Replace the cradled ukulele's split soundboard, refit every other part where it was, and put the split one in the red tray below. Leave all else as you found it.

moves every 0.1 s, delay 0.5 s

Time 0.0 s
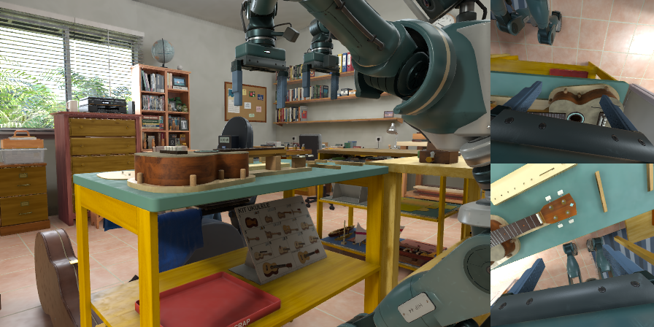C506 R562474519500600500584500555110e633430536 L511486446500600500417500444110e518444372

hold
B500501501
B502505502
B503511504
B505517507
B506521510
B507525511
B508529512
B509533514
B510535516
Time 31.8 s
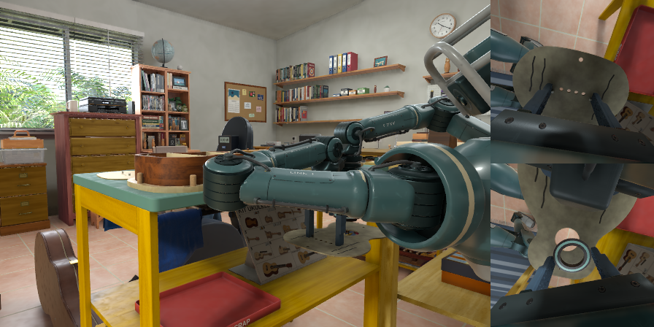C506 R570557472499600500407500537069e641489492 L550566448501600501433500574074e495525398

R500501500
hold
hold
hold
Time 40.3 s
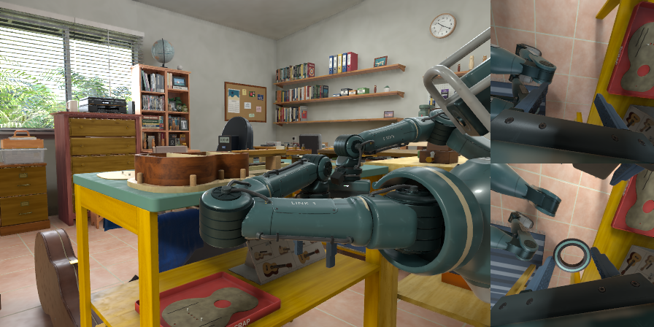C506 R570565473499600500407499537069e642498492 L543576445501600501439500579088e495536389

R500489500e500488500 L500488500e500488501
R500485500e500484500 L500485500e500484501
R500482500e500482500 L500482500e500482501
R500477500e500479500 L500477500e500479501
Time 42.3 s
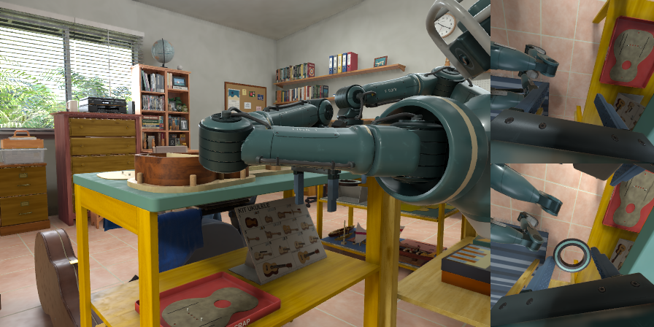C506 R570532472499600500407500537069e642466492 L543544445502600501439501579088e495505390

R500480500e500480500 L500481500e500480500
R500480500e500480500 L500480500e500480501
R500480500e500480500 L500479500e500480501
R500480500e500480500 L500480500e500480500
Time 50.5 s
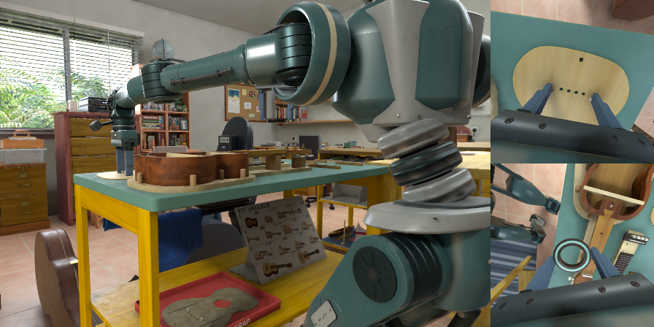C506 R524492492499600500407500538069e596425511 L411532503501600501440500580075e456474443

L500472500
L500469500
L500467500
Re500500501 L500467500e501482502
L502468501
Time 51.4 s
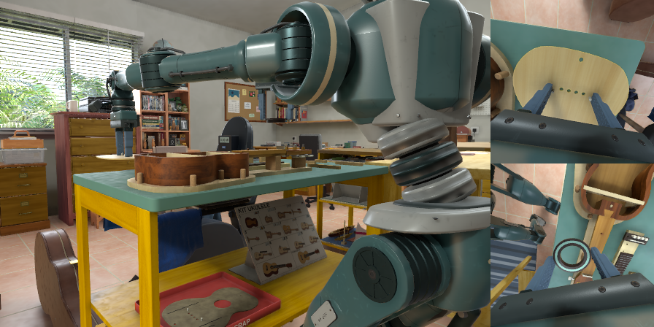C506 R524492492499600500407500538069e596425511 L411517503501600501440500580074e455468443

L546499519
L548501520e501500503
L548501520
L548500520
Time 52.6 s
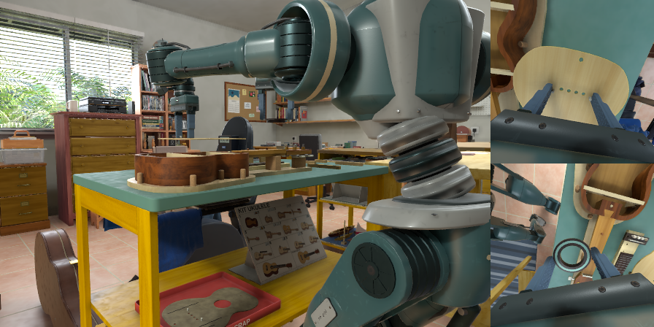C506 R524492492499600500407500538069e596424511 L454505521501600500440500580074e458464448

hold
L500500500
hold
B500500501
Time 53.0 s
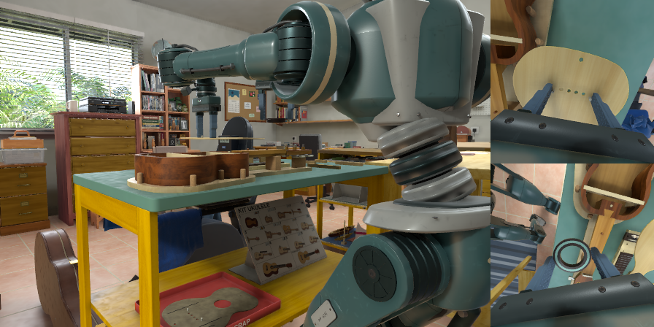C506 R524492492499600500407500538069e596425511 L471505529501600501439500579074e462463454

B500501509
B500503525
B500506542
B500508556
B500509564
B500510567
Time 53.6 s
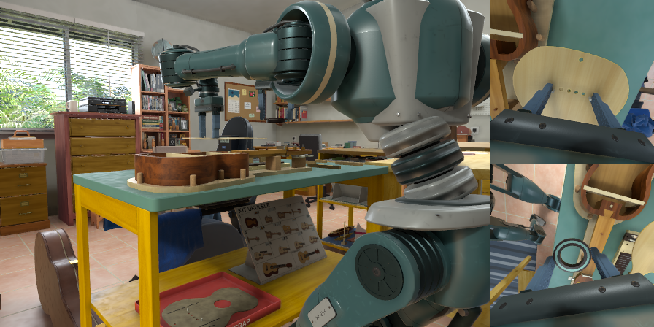C506 R524492491499600500407499537069e596425511 L472505529501600501439500579074e463463456

B500510565
B500508556
B500506544
B500504529
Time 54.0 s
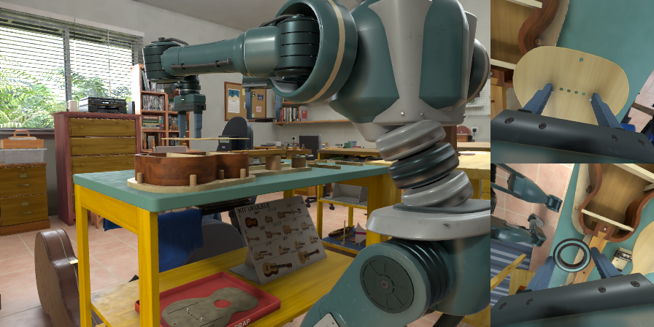C506 R513492482500600500403500525069e584425511 L456505512501600501429500570074e458463441

hold
hold
hold
hold
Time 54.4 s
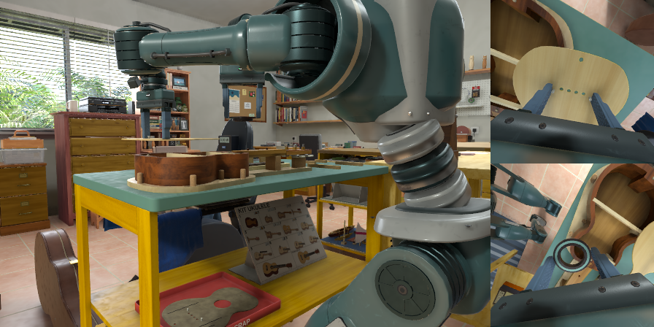C506 R500492466500600500400500507069e563425508 L438505486501600502417500556074e453463415

hold
R498501502500504500500 L500500500500501500500
R495502506500508500500 L501500500500502500500
R491504509500513500500 L502501499500503500500
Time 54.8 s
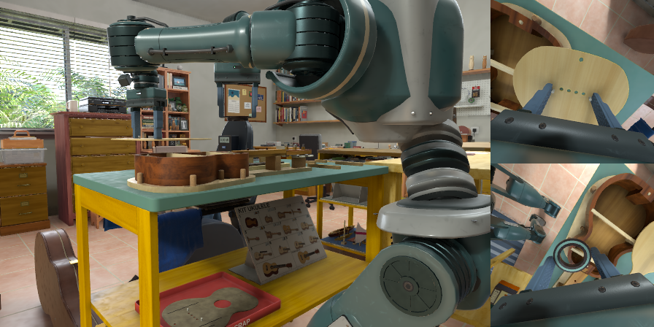C506 R498492463499600500400499503069e558425506 L436505481501600501416500554074e452463408

R489505512500517500500 L503502498500505500500
R488505513500519500500 L503502498500506500500
R488505514500519500500 L504502499500507500500
R487506513500519500500 L504502499500508499500
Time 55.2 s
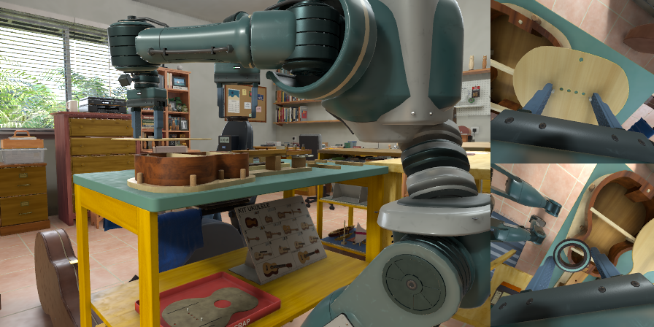C506 R497492464499600500400499506069e558425506 L436505481501600501416500554074e452463408

R487506513500519500500 L504502498500508499500
R488505513500519500500 L503502498500507500500
R488505514500519500500 L503502498500506500500
R488505513500518500500 L503501499500505500500
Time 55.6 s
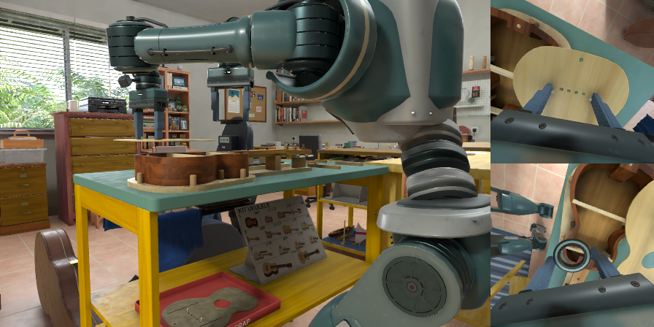C506 R493494468499600500404500528069e557426506 L437506480501600501420500559074e452464407

R489505511500516500500 L502501499500503500500
R492503508500512500500 L501501500500502500500
R495502505500508500500 L501501500500502500500
R498501502
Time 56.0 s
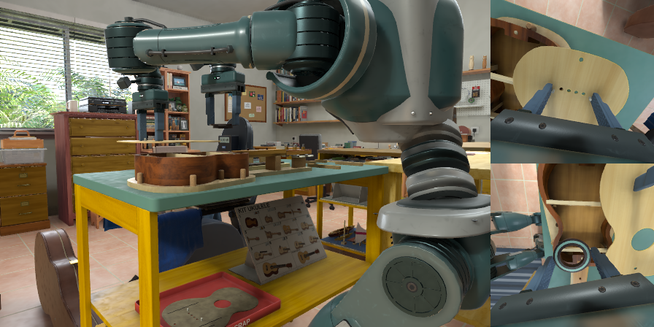C506 R487496475500600500418500557069e555427504 L438507479501600501428500569074e452464406

hold
hold
hold
hold
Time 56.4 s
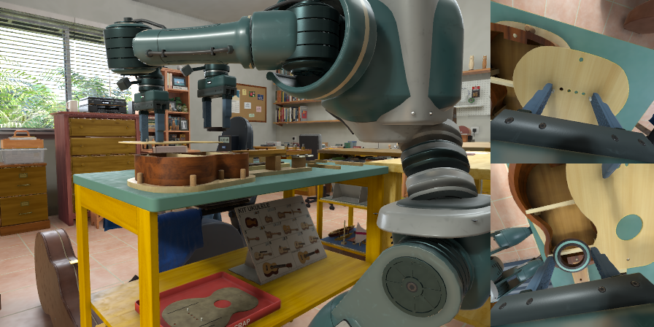C506 R483498479500600499432500573069e553429503 L439507479501600501431500572074e452465406

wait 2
L506500494
L513500488
R500500500 L521500479
L528501473
L532502470500500499500e496501469
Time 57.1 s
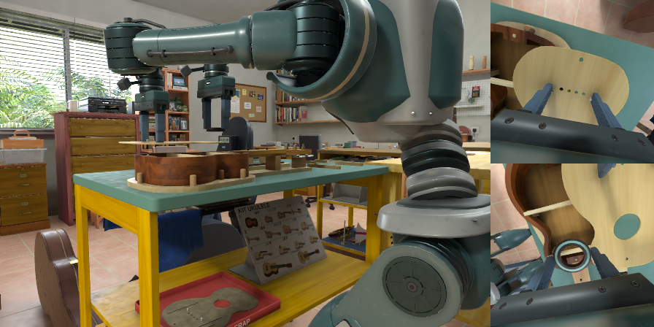C506 R483498479500600500433500574069e553430503 L439507479501600501431500573074e452465406

L533502470
L529501474
L523502479
L513504488
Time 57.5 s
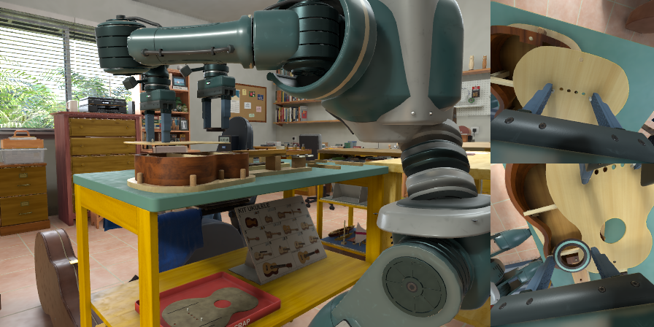C506 R483498479500600499433500574069e553430503 L444507474500600501431499573074e451466400

L506506495
L502505498
hold
hold
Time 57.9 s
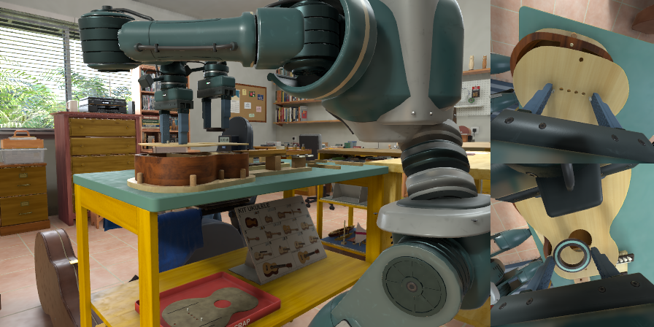C506 R483498479500600499433500574069e553430503 L459508461501600501431499573074e450466388

hold
hold
hold
hold
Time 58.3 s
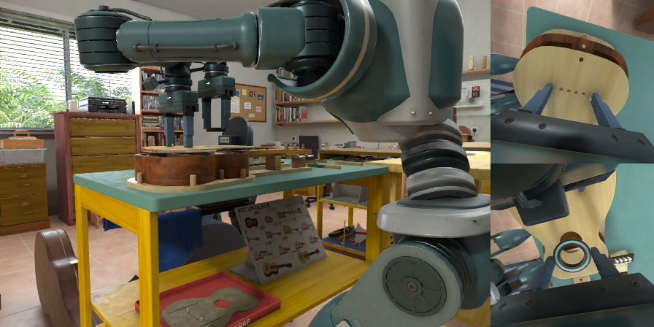C506 R483498479500600499433500574069e553430503 L461510459501600501431500573074e450468385

L496502497
L492504494
L491505492
L492505493
L495504495
L498503498
L500503500
L500504500
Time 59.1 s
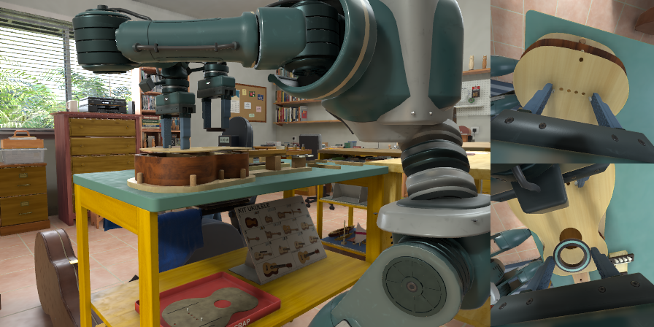C506 R483498479500600500433500574069e553429503 L459511457501600501431500573074e450468384

L500503500
hold
hold
hold
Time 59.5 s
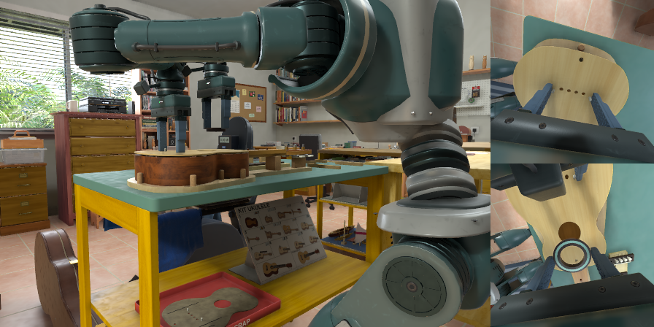C506 R483498479500600500433500574069e553429503 L458513455501600501431500573074e450469381

hold
R496506496 L500501500
R491513492 L500502500
R487521488500499500500
R487524488
R492522492
R497516497
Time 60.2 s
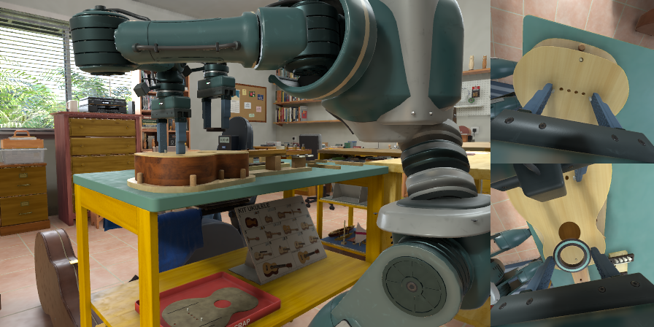C506 R483498479500600500433500574069e553429503 L458514455501600501431500573074e450469381

R499508499
R500502500
hold
R500500501500500500490
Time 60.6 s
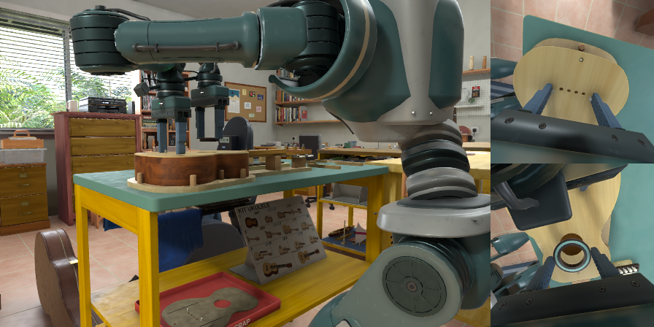C506 R478506475500600500433500574069e547435499 L458514455501600501431500573074e450469381

hold
hold
hold
hold
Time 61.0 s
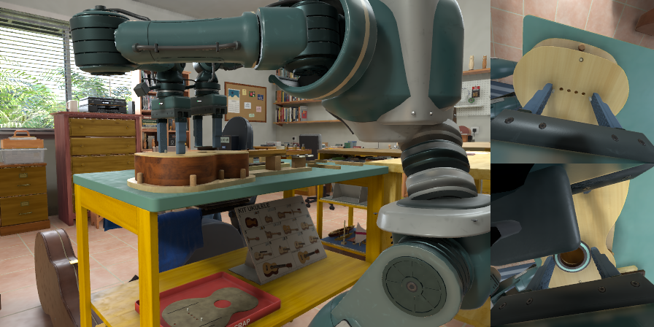C506 R477511474500600500433500574069e546437499 L458514455501600501431500573074e450469381

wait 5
R499501500
R498503500
R498504500
R499503500
R500502500
R500502500
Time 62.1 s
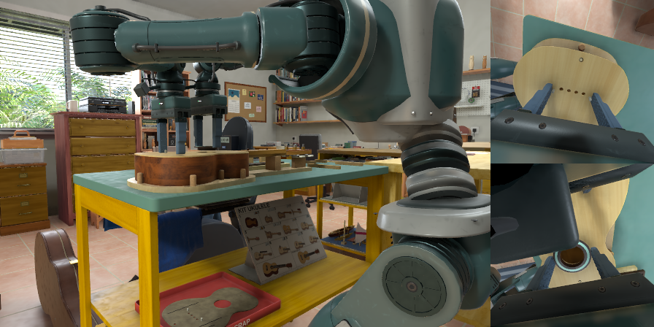C506 R477511474500600500433500574069e546437499 L458514455501600501431500573074e450469381

R500503500
R500503500
R500504500
hold
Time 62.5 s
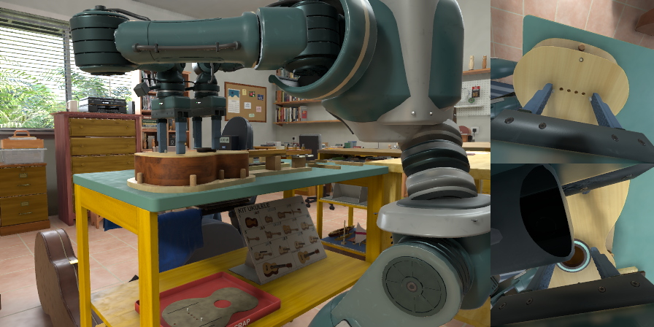C506 R477512474500600500433500574069e545438498 L458514455501600501431500573074e450469381

hold
hold
hold
R500501500
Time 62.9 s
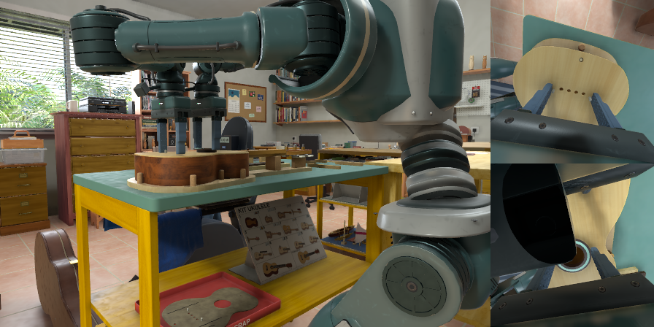C506 R477512474499600500433500574069e546438498 L458514455501600501431500573074e450469381

R500499500
R500497500
R500496500
R500497500
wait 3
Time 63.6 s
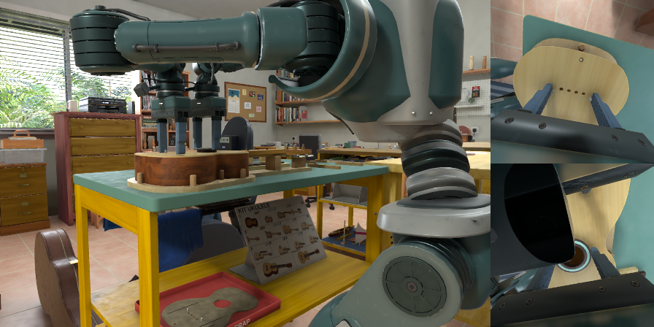C506 R477512474500600500433500574069e546438498 L458514455501600501431500573074e450469381

hold
R500501500
R500502500
R500503500
hold
R500502500
R500503500
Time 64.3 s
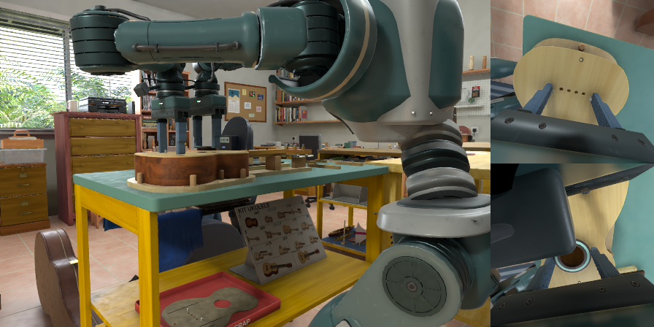C506 R477511474500600500433500574069e546438498 L458514455501600501431500573074e450469381

R500503500
R500503500
hold
hold
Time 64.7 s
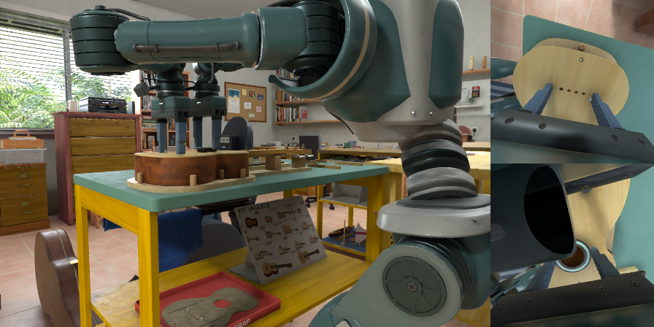C506 R477511474500600500433500574069e546438498 L458514455501600501431500573074e450469381

hold
hold
hold
R500504500
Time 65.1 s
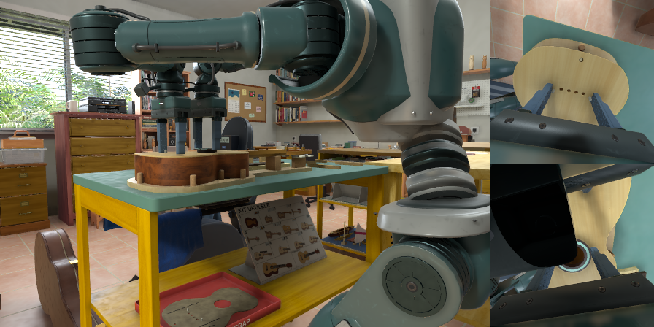C506 R477512474500600500433500574069e546438499 L458514455501600501431500573074e450469381

R500506500
R500507500
R500506500
hold
R500505500
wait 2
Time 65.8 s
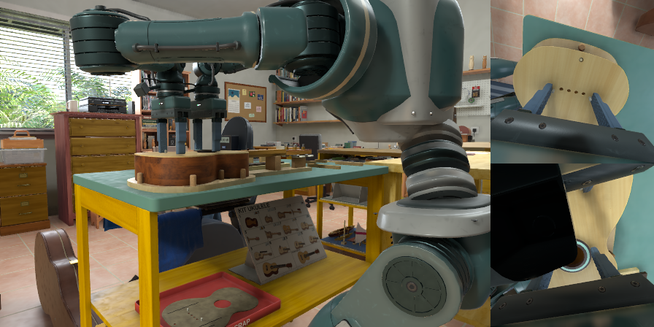C506 R477513474499600500433500574069e545439499 L458514455501600501431500573074e450469381

hold
R500502500 L500501500
R500501500 L500500500
R500500500
R500500500499500500512 L500500500501500500511
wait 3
R500499500
R501493501 L499495500
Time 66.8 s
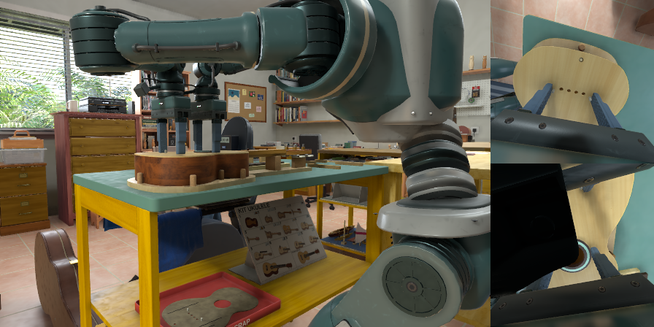C506 R477514474499600500433500574069e545439499 L458514455501600501431500573074e450469381

R503485503500500500479 L499489501
R509482508501501500500 L501484505
R515484514 L503483511499500500515
R524491522 L504488521
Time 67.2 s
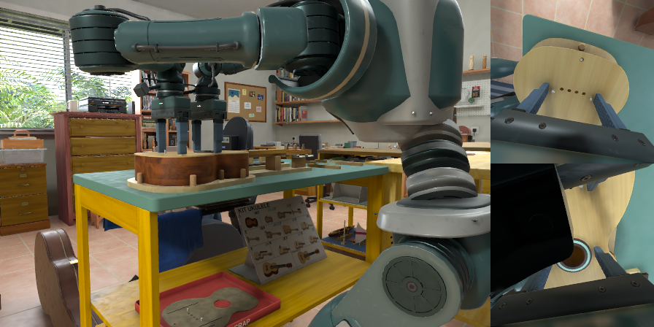C506 R477514474499600499433500574081e545439499 L458513455501600501431500573085e450469381

R531498529 L507494529e499495530
R535501532 L509497535e502494535
R536501532 L509498538
R536501531 L509498538
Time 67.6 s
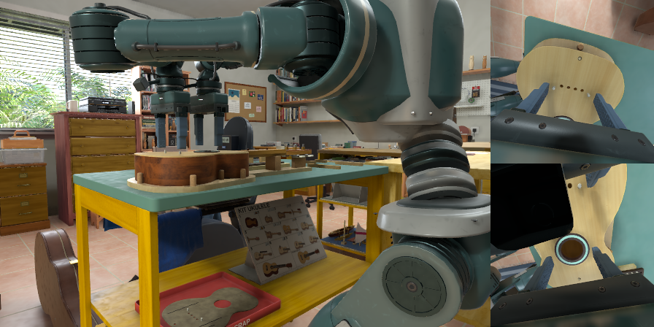C506 R478509475499600499433500574074e548435500 L457510456501600502431500573085e450468382

R535502532 L509499536
R532505528 L508499531501500501500
R526508524 L506499525
R519507517 L504499518
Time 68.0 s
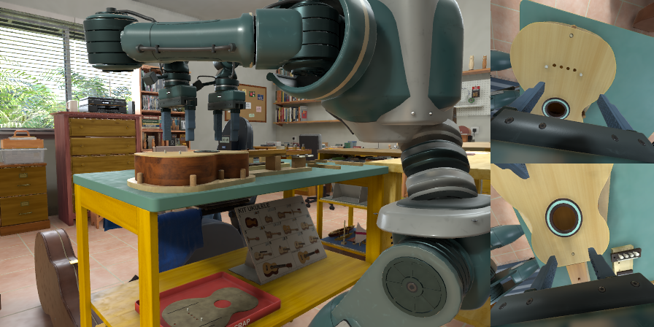C506 R491506487499600500433499575060e559429511 L460506467502600501432501573100e450465394

R512505511 L503500511
R506503505 L501500505
L500500502
hold
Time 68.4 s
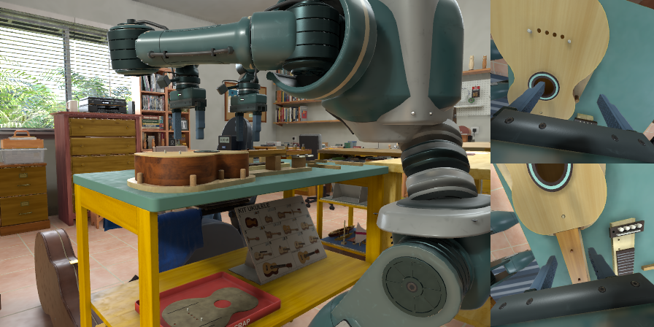C506 R506508500499600500433500575060e573427522 L464505483501600501432500573100e453465410

hold
hold
hold
hold
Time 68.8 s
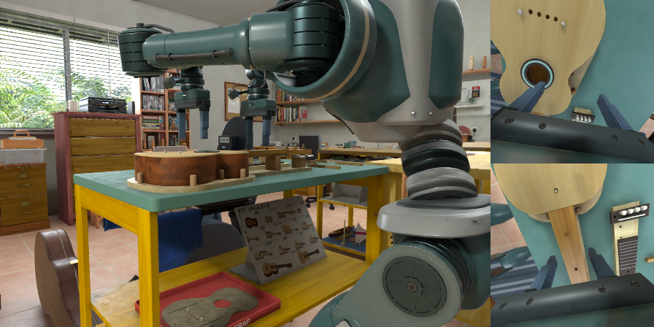C506 R512510505499600500433500575060e579427526 L465505488501600501432500573100e455464415

R500493502 L502500505
R501486507 L504501511
R503488522 L508502520
R504494537 L511503527
R506498548 L513503533
R507498553 L514503535
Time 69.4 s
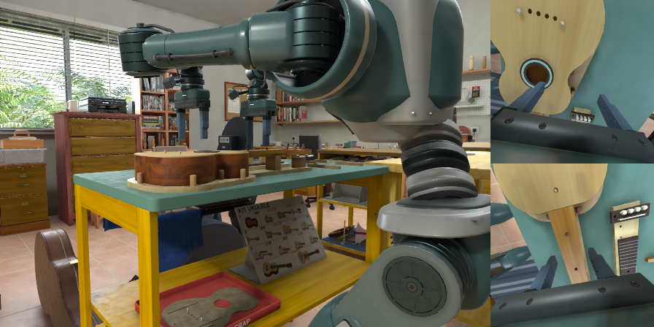C506 R512510506500600500433500575060e579427526 L465505488501600501431500573100e455464415

R508499555 L514503536e522495532
R507499555 L514504536
R507499554 L513504535
R507500553 L513506533
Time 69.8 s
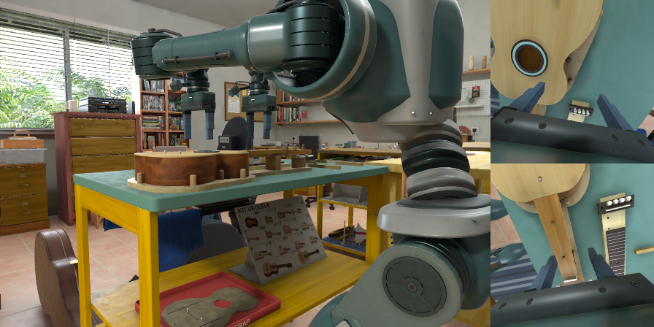C506 R513506517499600500433500575060e583427528 L469506498501600501432500573100e458464423

R506506549 L511509529
R505516540 L508515522
R503529525 L504520512
R501537512 L502522506
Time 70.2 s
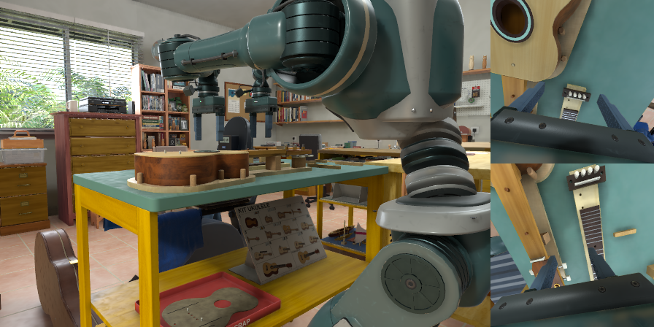C506 R516505537499600499433500575060e588432533 L474507512501600501431500573100e467463437

R500532503e499522505 L500517502
R499522500e501516503 L500512500500501500500
R500510499e501508502 L500505500
hold
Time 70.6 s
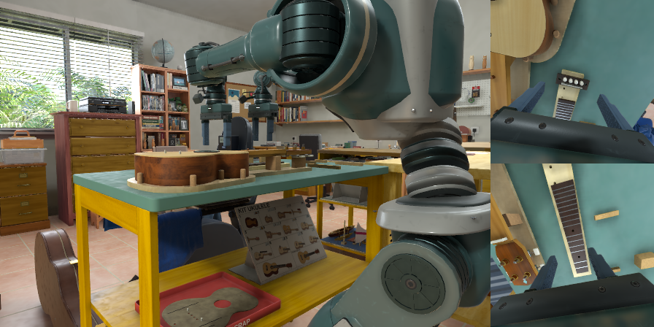C506 R519509559500600499433500575060e589438536 L479513524502600501431501573100e479464449

R500500500
hold
hold
hold
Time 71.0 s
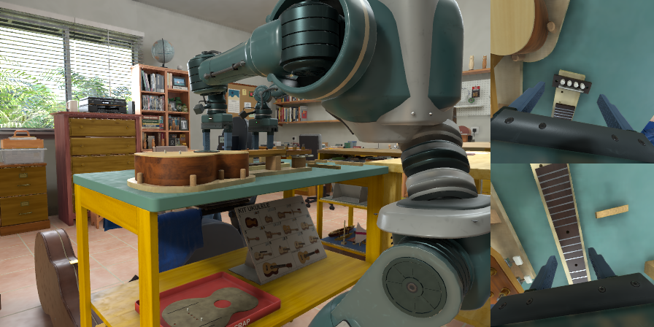C506 R519521561500600499433500574060e588447538 L479519525502600501432500573100e481468450

R500505500 L500506500
R500510500 L500513500
R500513501 L500518499
R500513501 L500518499
R500511500 L500515500e500505499
R500508500 L501512500e500502499
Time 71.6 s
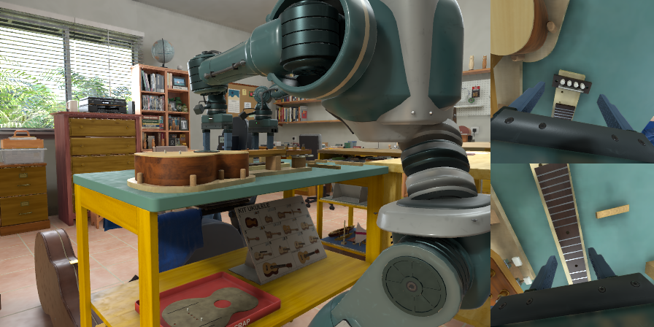C506 R519522561500600500433500575060e588447538 L479519525501600501432500573100e481468450

R500505500 L500507500
R500503500
hold
L500500500
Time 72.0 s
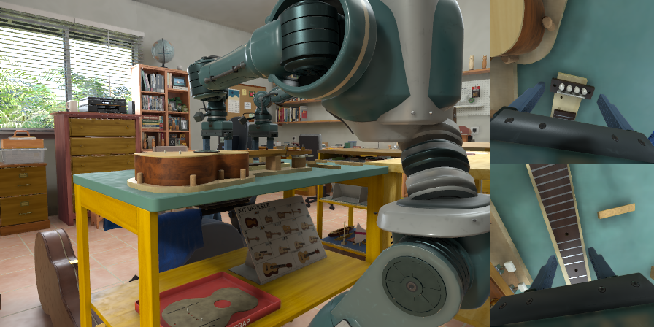C506 R519526561500600500433500575060e587450539 L479525525501600501432500573100e481472450

R500500500500500500480 L500500500500499500479
hold
hold
hold
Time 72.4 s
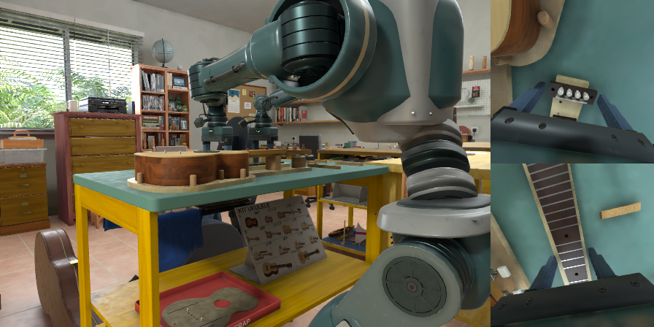C506 R519529561500600500433500574060e587451539 L479529525501600501432500573100e481472450

hold
hold
R500493500 L501491500500500500493
R500484500 L500480500500500500504
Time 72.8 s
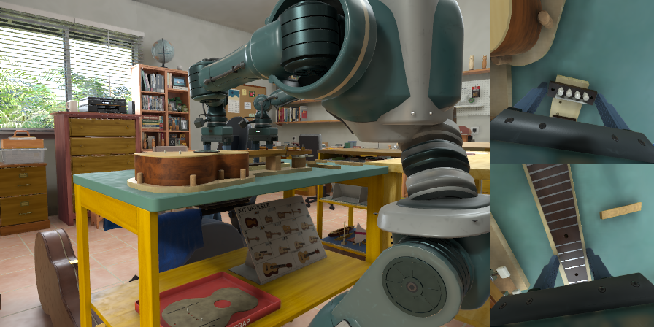C506 R519529561500600500433500574047e587451539 L479529525501600501431500573087e481472450

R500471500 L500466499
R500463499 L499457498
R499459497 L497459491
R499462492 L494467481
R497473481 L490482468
